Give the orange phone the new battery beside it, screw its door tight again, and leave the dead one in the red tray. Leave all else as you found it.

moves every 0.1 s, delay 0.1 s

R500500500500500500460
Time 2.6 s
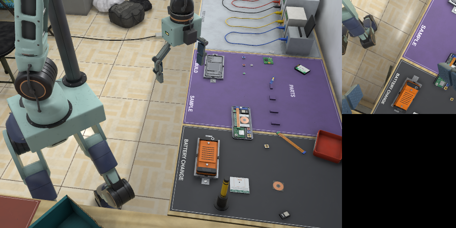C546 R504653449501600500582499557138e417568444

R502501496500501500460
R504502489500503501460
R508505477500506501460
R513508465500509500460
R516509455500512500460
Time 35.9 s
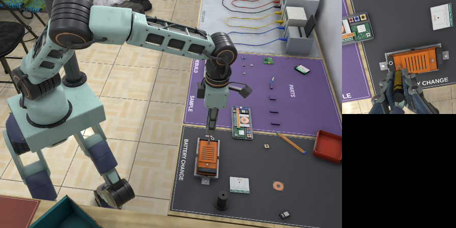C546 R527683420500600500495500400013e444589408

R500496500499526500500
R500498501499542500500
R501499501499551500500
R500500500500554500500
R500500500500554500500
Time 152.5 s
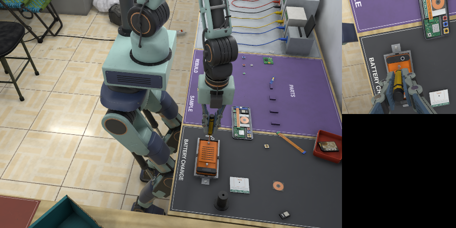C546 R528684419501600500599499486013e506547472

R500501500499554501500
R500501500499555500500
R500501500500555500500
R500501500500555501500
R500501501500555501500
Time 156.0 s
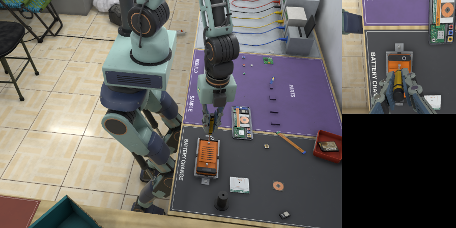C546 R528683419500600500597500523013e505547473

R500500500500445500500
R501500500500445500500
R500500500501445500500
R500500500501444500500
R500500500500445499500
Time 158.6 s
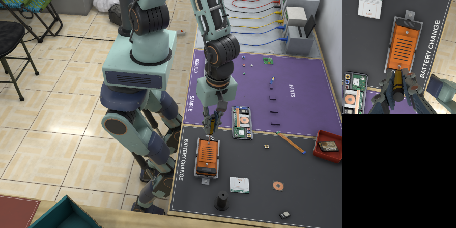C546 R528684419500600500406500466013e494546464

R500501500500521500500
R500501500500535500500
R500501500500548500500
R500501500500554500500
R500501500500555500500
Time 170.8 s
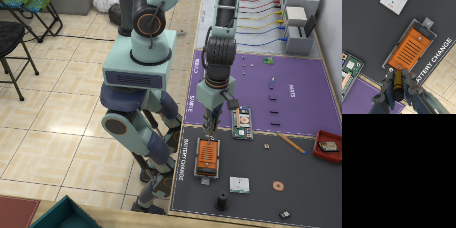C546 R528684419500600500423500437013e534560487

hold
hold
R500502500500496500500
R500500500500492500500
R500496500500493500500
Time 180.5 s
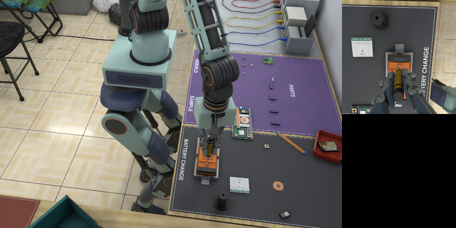C546 R525683398500600500401500484013e494551452

hold
R500501500501509500500
R500501500501521500500
R500501500500536501500
R500501500500547501500
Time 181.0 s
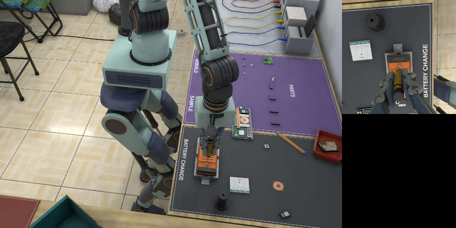C546 R525683398501600500400501505013e496551452

R500501500500554501500
R500501500500555500500
R500501500499554500500
R500501500499555501500
R500501500500555501500
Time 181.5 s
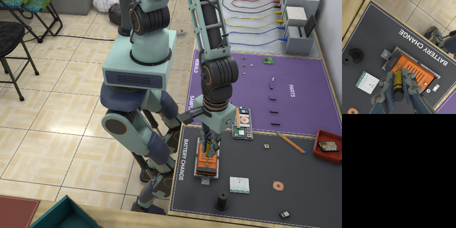C546 R525683398500600500449501586013e502551455

R500501500500556500500
R500501500500555500500
R500501500500555500500
R500501500500555501500e517503507
R500501500500556501500
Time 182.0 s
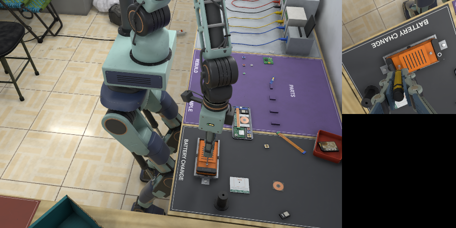C546 R525683398500600500537500593013e506552457

R500501500500555501500
R500501500499555500500
R500501500499554500500
R500501500500554501500
R500501500500554501500
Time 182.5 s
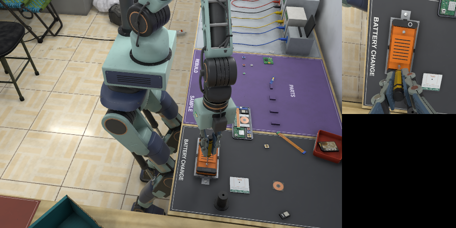C546 R525684398500600500600500508013e516554462

R500501500500555500500
R500501501499555500500
R500501500500555501500e521510509
R500501500500554501500
R500501500500555501500
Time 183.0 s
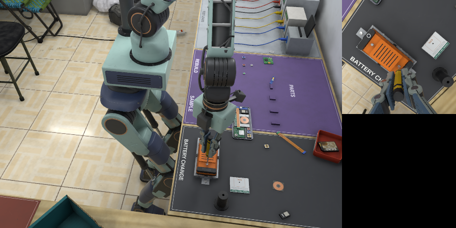C546 R525684398500600500567500425013e523557465

R500501501499555501500
R500501501499555501500
R500501500500554501500
R500501500500554500500
R500501500500554500500e524518508
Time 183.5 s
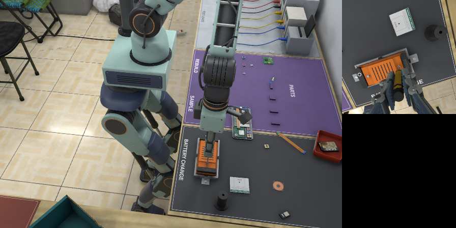C546 R525684398500600500462500408013e536565470

R500500500500554501500
R500500500500554501500
R500500500500552501500
R500500500500541500500
R500500500500528500500
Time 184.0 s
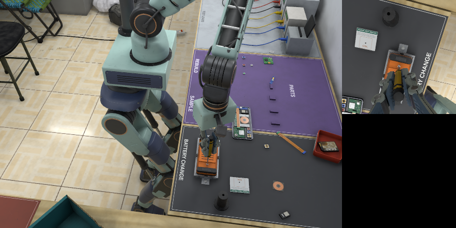C546 R525684398500600500404500472013e545573473

R500500500500514500500
hold
hold
R500498500500496500500
R500496500500489500500
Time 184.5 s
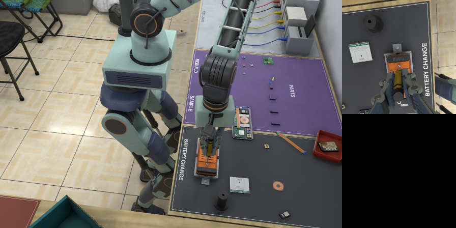C546 R525684398500600500400500498013e547575473

R500496500500473500500
R500499500500458500500
R500500500500449500500
R500500500500447500500
R499499500500444500500e481484494
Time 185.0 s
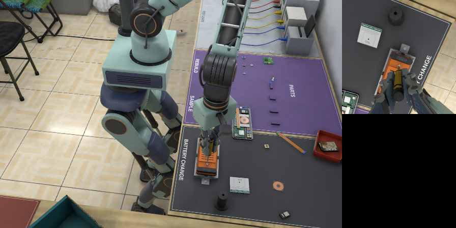C546 R525683398500600500417500444013e541569472

R500499500500444500500
R500500500500444500500
R500500500501445500500
R500500500501445499500
R500500500500445499500
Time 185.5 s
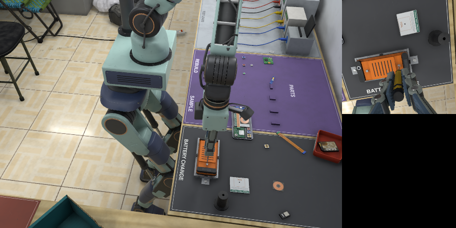C546 R525683398499600500517500401013e528559467

R499500500500445499500
R500499500500444500500
R500499499500445500500
R500500500500445500500
R500500500501444500500
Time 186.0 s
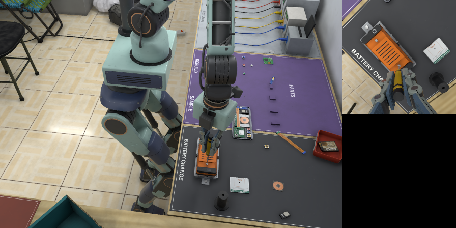C546 R525682398500600500589500454013e519555464

R500500500501445500500
R500500500500444500500
R500500500500445499500e488497496
R500500500500445499500
R501499500501445500500
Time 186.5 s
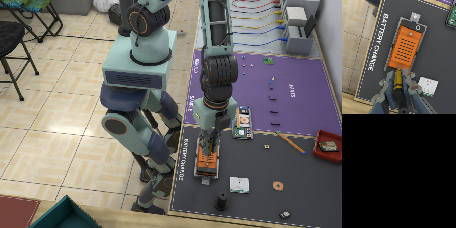C546 R525682398500600500585500553013e511552461

R500499500500444500500
R500500500500444500500
R500500500500444500500
R501500500500444500500
R500500500501445500500
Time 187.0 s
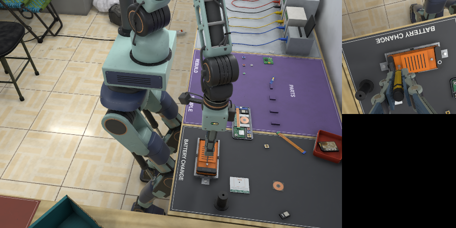C546 R525682398500600500497500600013e504551458

R500500500501444500500
R500500500500444499500
R500500501500445499500
R500500501500445499500
R500500500501448500500
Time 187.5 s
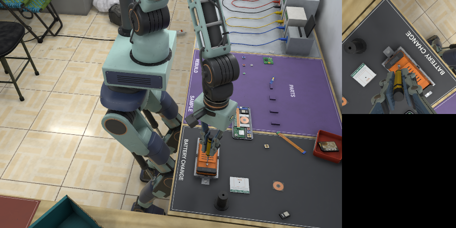C546 R525682398500600500412500548013e498551455

R500500500500457500500
R500500500500471500500
R500500500500485500500
hold
R500500500500499500500
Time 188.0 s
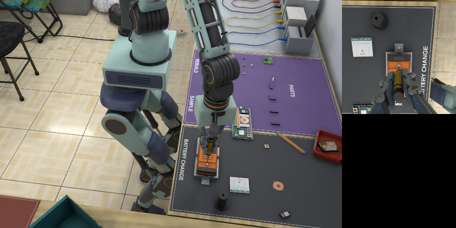C546 R525682398500600500401500484013e495551453

hold
hold
R500501500
R501503500
R500504500
R500503500
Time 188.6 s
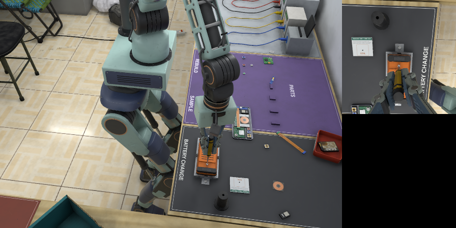C546 R525683398500600500401500483013e495551452

hold
R500501501
hold
hold
R500501500501509500500
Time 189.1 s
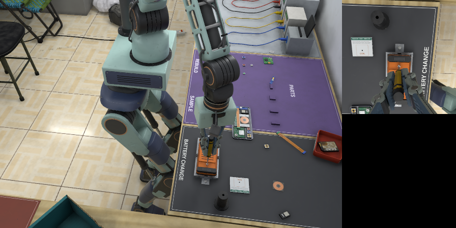C546 R525683398500600500401500483013e495551452

R500501500500521500500
R500501500500536500500
R500501500500548500500
R500501499500554500500
R500501500500554501500
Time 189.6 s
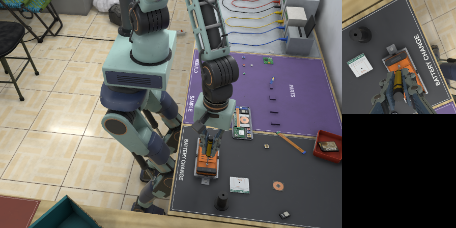C546 R525684398501600500413501550013e498551454

R500501500500555501500
R500501500500554501500e516501506
R500501500500554500500
R500501500500554501500
R499501500500554501500
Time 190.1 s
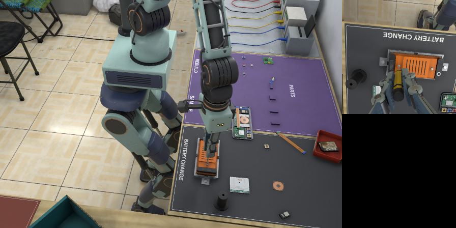C546 R525684398500600500497500600013e505552457

R499501500500555501500
R499501500500554500500
R500501500500554500500
R500501500500554501500
R500501500500555501500
